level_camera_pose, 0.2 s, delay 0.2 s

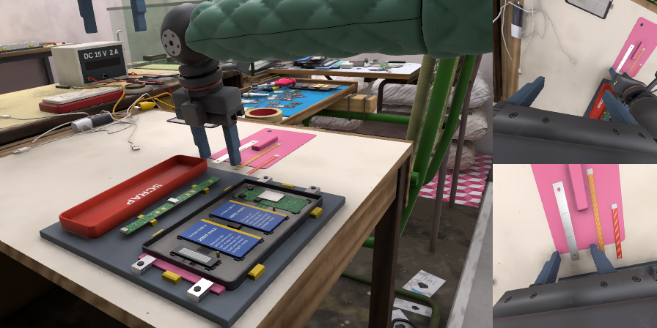R -62 239 651, 11 98 16, 82 0 -57, 57. L -235 18 741, 0 100 0, 88 0 -48, 110. Camera 253, -2 37 93, 100 6 0
R485560413511598516582500443057 L441504435500600500588500452110

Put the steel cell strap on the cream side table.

R484559413511598516582500443061 L441505435
